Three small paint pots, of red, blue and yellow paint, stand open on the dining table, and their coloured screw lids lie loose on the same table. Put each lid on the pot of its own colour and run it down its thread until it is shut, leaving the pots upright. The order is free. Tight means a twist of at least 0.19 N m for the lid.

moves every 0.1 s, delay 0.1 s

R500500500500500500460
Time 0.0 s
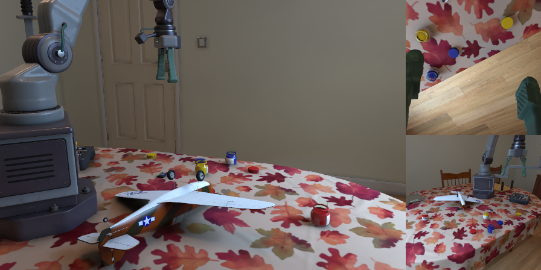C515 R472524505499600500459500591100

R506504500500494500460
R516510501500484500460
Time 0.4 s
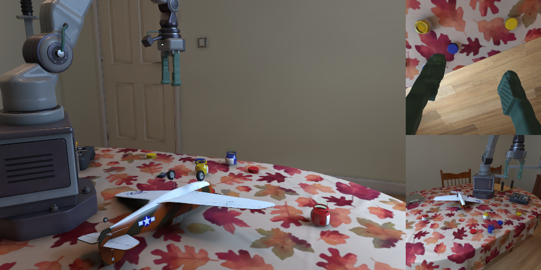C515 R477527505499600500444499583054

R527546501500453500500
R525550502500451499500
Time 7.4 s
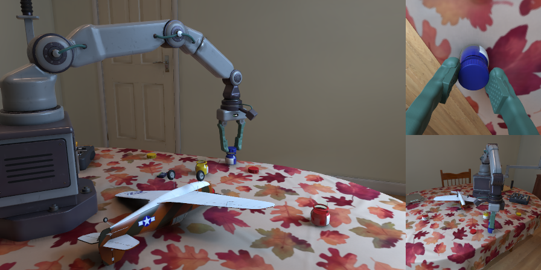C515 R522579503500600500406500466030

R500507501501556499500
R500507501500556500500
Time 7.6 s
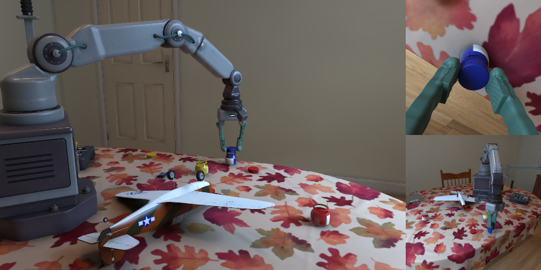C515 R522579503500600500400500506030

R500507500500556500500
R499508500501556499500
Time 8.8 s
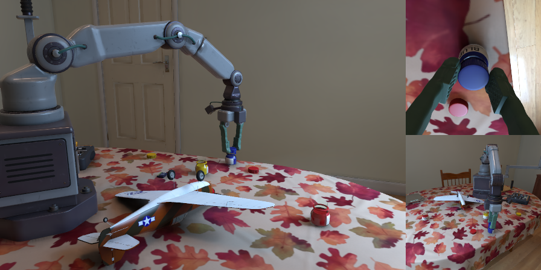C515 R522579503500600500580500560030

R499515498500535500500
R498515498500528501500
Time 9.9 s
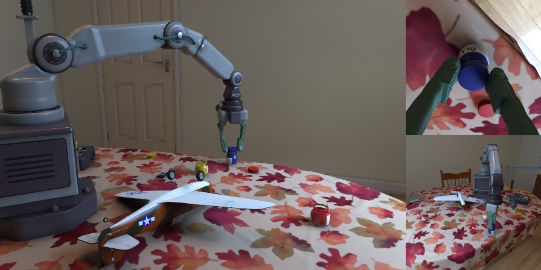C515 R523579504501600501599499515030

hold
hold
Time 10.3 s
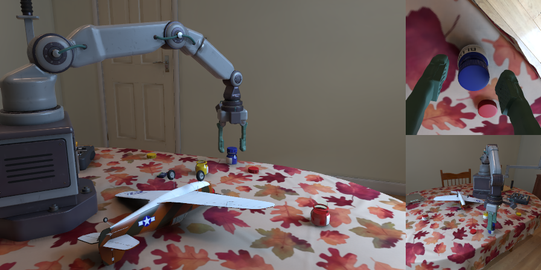C515 R523579504501600501599499515053

R499487500500488500500
R493481502499477501500
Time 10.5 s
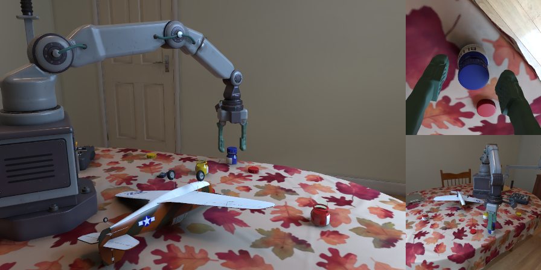C515 R523578504501600501598499519053

R476487507499465501500
R461496511500458500500
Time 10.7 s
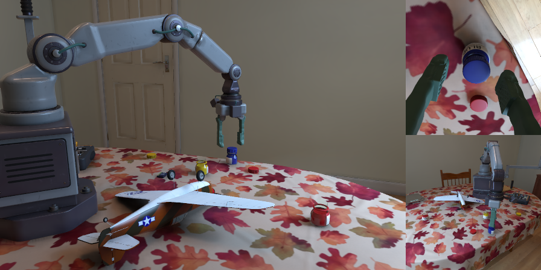C515 R520574504500600500592500539053

R453499512500454500500
R450500513500452500500
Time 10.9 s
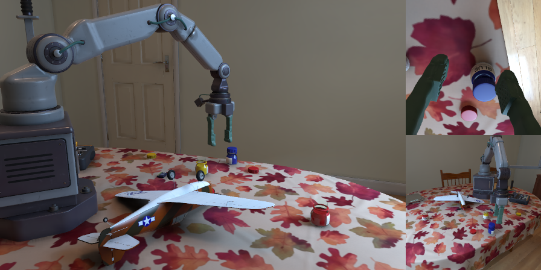C515 R511573507500600501574499567053

R449501514500451500500
R450501513499450500500
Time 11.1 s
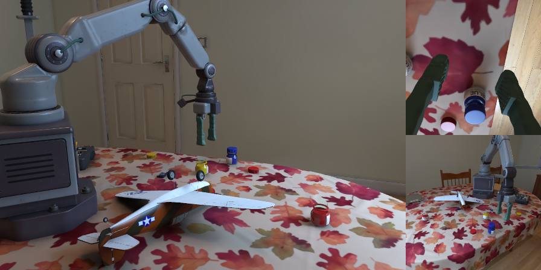C515 R500573510500600501545499589053

R450501513499450500500
R450501513499451501500
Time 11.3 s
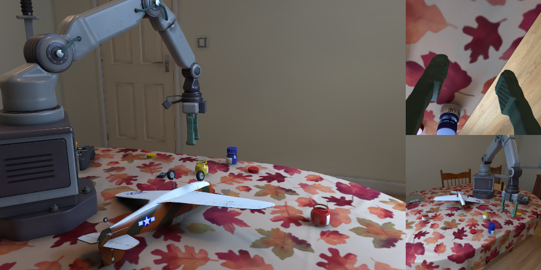C515 R489574513501600500509500600053

R450501513499451501500
R450502513500452501500
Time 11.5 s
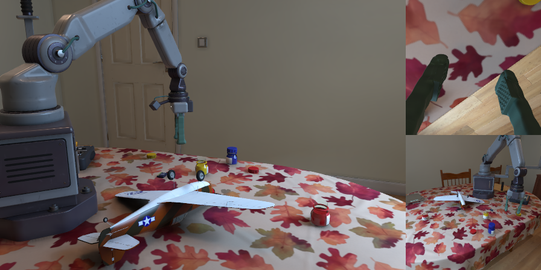C515 R478574516500600500472500596053

R454501513500455501500
R459501511500460500500
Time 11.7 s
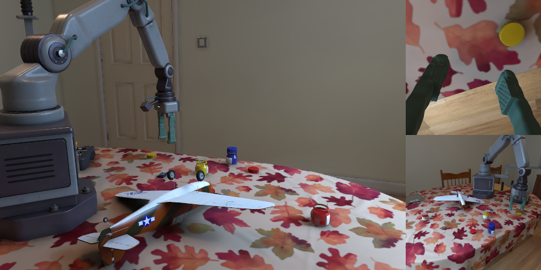C515 R467574518500600500440500580053

R469501508500465500500
R479501506500471501500
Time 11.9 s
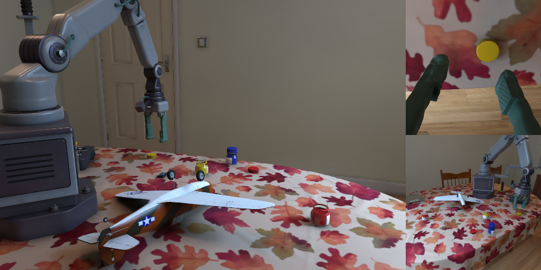C515 R459574521501600500419500559053

R490500503500483501500
R497500501500494500500
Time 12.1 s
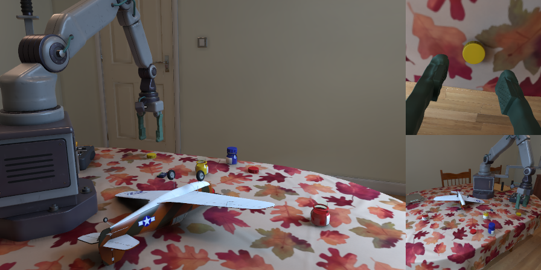C515 R455574522500600500409500543053

hold
hold
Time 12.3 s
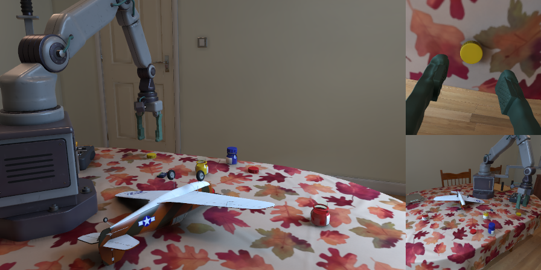C515 R455574522500600500408500540053

R501509499
R502519499
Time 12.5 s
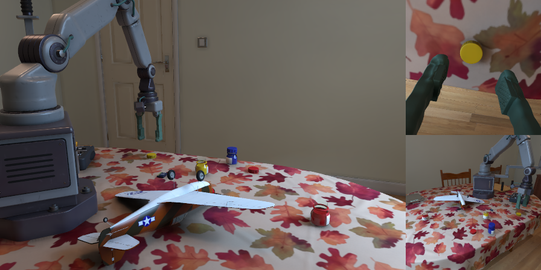C515 R455575522500600500409500540053

R502524499
R501525499
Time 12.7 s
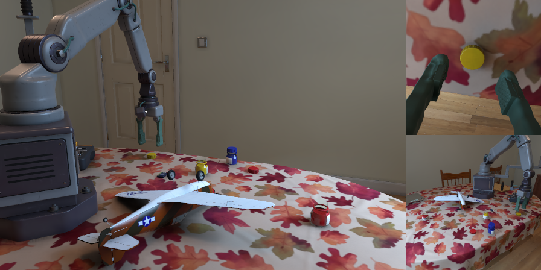C515 R455580522500600500409500541053

R501521499
R500516500
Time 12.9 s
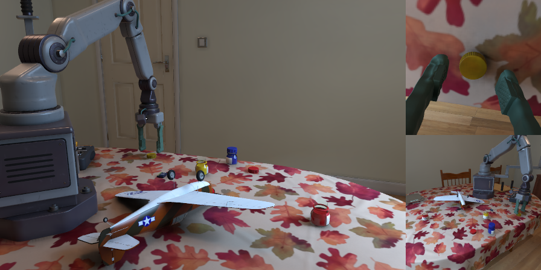C515 R455585521500600500409500541053

R500510500
R500505500
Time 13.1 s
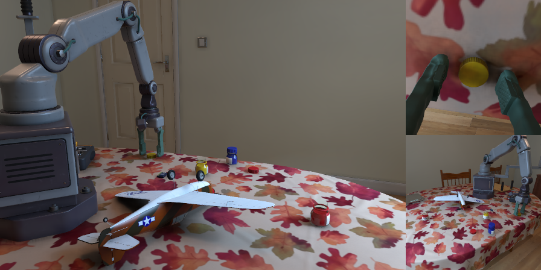C515 R455588521500600500409500541053

hold
hold
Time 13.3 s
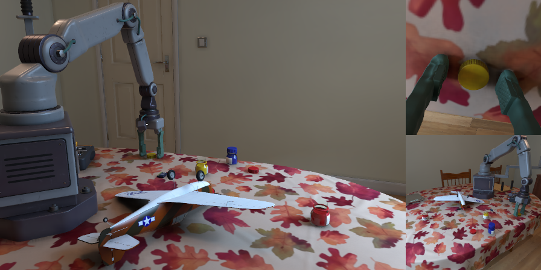C515 R455589521500600500409500541053

R500500500500500501460
R500500500500500501460
R500501500500500500460
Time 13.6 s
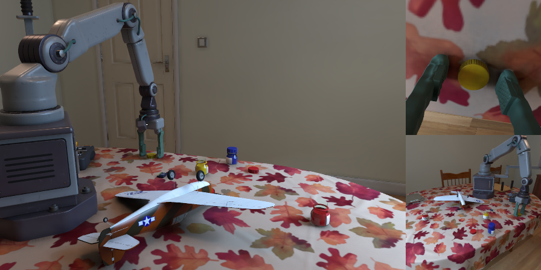C515 R455589521500600500409500541053

R500501500500500500460
R500501500500500500490
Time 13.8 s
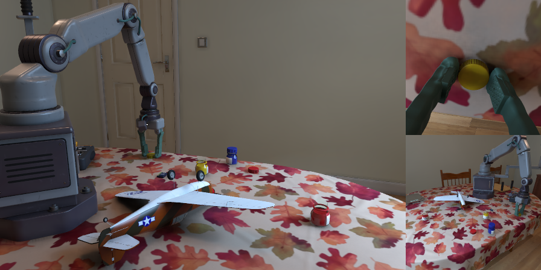C515 R455589521500600500409500541031

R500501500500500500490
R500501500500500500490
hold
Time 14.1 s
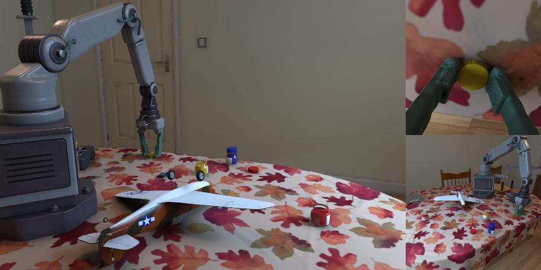C515 R455589521500600500409500541030

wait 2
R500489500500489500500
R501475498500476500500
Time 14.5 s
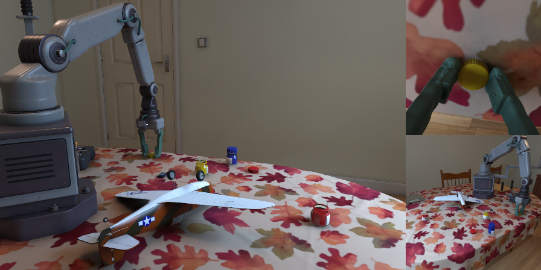C515 R455589521500600500408500539030

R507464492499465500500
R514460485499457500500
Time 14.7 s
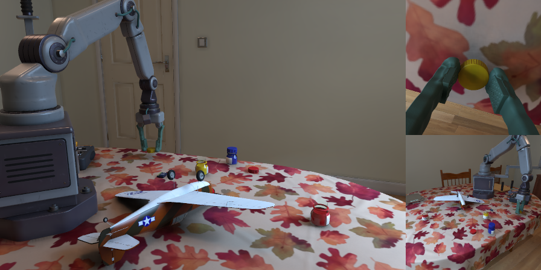C515 R456582520500600500402500518031

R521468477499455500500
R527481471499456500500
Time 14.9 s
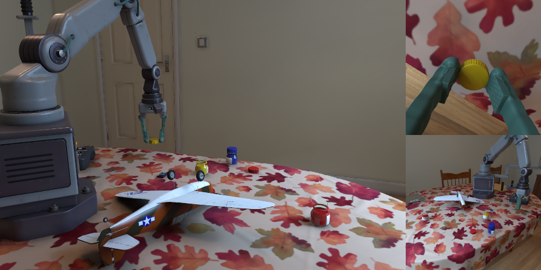C515 R460573517500600500401500484032

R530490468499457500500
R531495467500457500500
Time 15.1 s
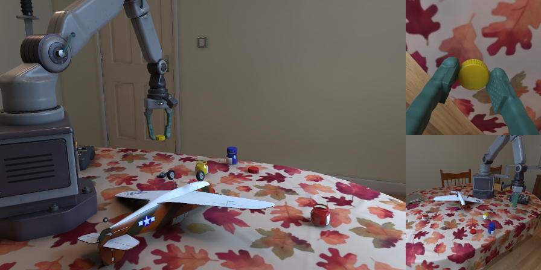C515 R466570510500600500412500453032

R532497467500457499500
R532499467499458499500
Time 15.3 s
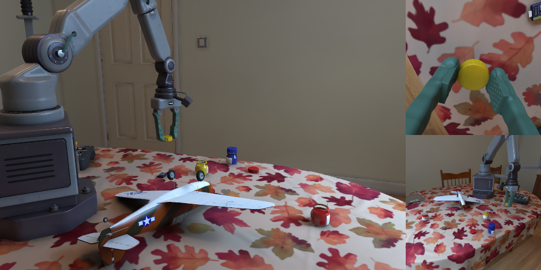C515 R473569503499600500431500428032

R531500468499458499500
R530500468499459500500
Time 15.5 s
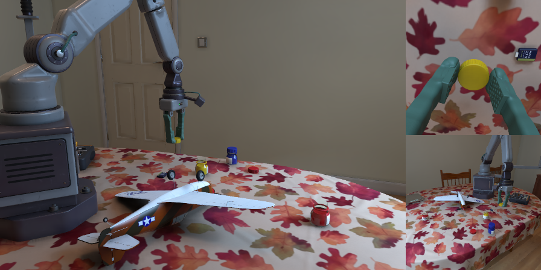C515 R480569496500600500456500410031

R530500467499459500500
R529500469500460500500
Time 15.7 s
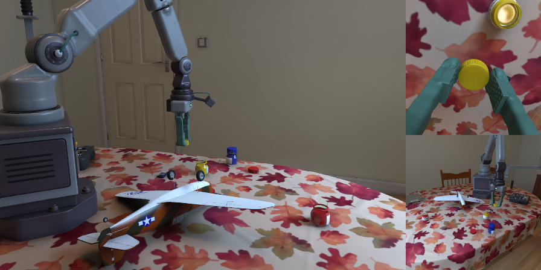C515 R487569489500600500485500401030

R523501476500463499500
R516501484499469499500
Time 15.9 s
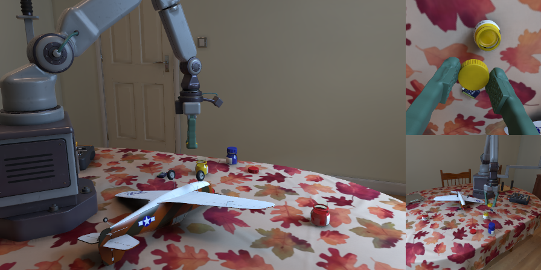C515 R493569482500600500515501401030

R508502492499482500500
R502503498500494500500
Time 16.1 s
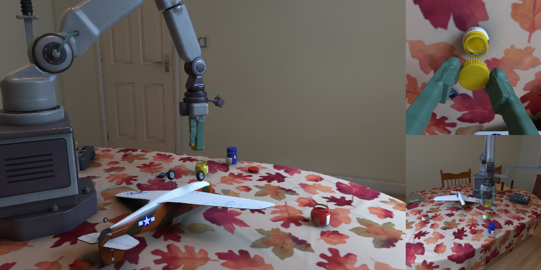C515 R495569479500600500534500406030

hold
hold
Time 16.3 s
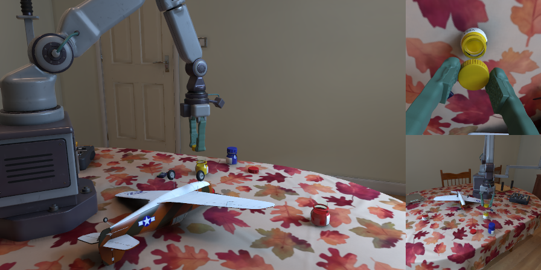C515 R496570479500600500536500407030

R500501501
R504505502
R507509504
